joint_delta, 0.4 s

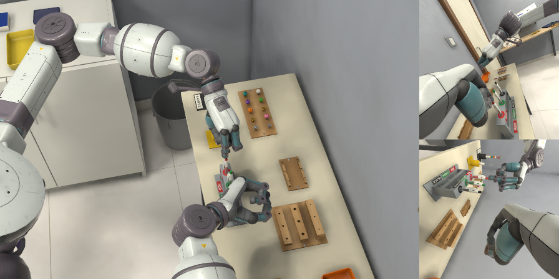R joints 130 50 -90 130 27 -62 8, 760 -77 1001, 83 -29 -47, 36 93 5, 0, tips 24 49 132, 28 66 135, 9 55 85. L joints 131 59 -91 101 -43 53 132, 720 142 965, -4 -35 -94, -20 92 -33, 0, tips 30 -55 100, 26 -59 153, 8 -54 93. Torso joints 279. Base. Camera 416 -693 2241, 17 56 -81, 94 -34 -3

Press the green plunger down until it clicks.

R500500500499500501500501t501502500i500499499m500500500 L514473500508483482540500t500500500i500500500m500500500 B500500500
